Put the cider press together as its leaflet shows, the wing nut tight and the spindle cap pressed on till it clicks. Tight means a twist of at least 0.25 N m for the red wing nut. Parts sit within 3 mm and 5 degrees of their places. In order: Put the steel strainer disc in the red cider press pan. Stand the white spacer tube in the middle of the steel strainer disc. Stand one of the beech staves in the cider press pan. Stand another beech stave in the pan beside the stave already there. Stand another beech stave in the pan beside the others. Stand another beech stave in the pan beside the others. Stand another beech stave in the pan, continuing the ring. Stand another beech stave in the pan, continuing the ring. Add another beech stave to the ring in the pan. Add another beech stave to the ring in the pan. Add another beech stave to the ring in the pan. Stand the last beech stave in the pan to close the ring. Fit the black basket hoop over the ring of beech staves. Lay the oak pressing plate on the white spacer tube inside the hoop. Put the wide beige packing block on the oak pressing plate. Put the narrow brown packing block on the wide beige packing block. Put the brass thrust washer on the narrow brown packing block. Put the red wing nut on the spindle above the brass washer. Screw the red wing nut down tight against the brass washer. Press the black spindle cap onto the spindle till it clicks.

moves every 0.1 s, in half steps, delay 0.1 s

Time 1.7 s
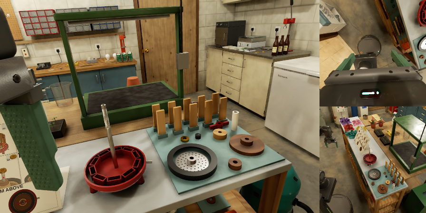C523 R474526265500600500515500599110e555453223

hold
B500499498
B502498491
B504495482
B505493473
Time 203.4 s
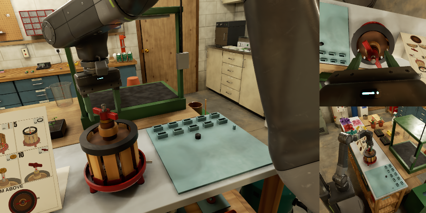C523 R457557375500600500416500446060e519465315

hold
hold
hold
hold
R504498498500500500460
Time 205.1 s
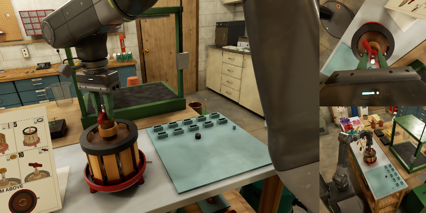C523 R457557375500600500413500549029e519465315

R506500499500594500500
R506500499500580500500
R506500499500554500500
R506500499500538500500
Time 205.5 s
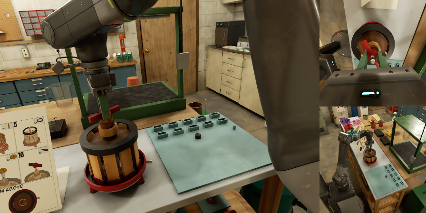C523 R457557375500600500462500593029e519465315

R506498499500532500500
R506498499500530500500
R506500499500530500500
R506498499500526500500
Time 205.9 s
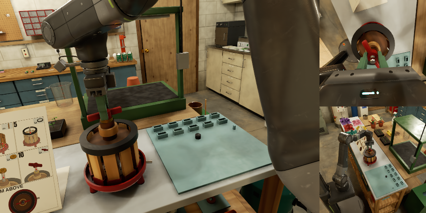C523 R457557375500600500488500599029e519465315

R506498499500520500500
R506498499500514500500
R506498499500512500500
R506498499500512500500
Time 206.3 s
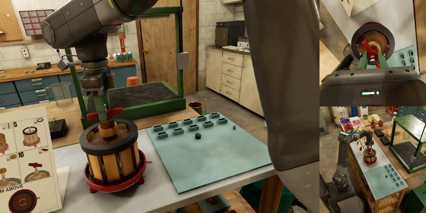C523 R457557375500600500504500600029e519465315

R506498499500512500500
R506498499500516500500
R506498499500522500500
R506498499500524500500
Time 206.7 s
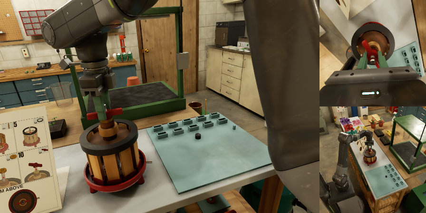C523 R457557375500600500514500599029e519465315

R506498499500524500500
R506498499500522500500
R506498499500516500500
R506498499500510500500
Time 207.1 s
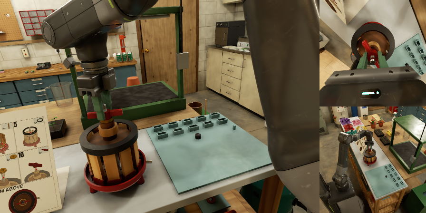C523 R457557375500600500530500595029e519465315

R506498499500510500500
R503498500500498500500
hold
hold
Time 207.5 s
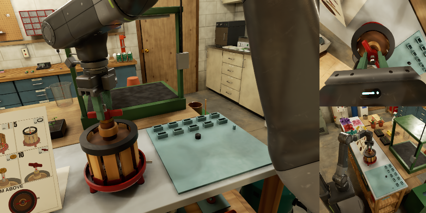C523 R457557375500600500534500594029e519465315

hold
hold
R503498500500498500517
hold
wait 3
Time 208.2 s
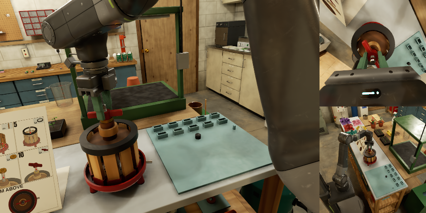C523 R457557375500600500533500594029e519465315

hold
R502490497
R504464498
R507440500
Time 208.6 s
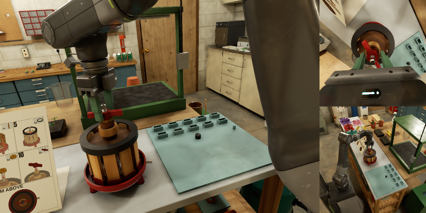C523 R457557375500600500533500594046e519465315

R518432506
R532438517
R556462532
R575490546500502500500
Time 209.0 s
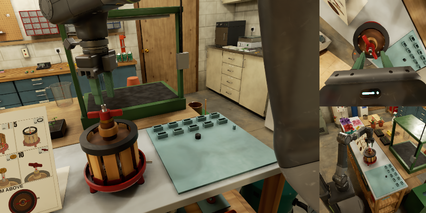C523 R460543377500600500533500595046e524462313

R586516552
R586534552
R583548550
R578558549500502500500
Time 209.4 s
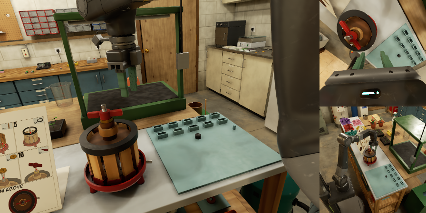C523 R477546388499600500533500594046e530461316

R574564545
R570568543
R570570543503502500500
R570570543
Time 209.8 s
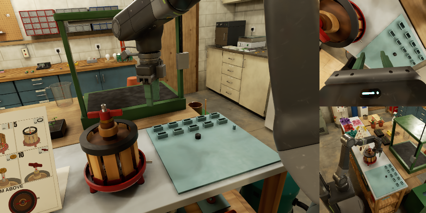C523 R493560398499600499534501594046e532463323

R572570541
R570570540
R569570542501502498500
R569570542
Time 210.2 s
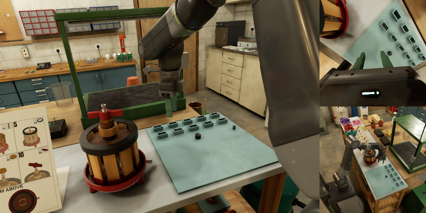C523 R508576408499600500535500594046e534467334

R569570542500502500500
R567568540
R564562538
R556554532
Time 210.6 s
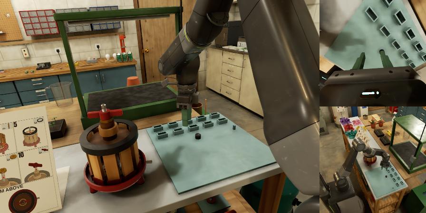C523 R523591417499600500536501593046e536474347

R540540523
R526526515501502498500
R512510507
hold
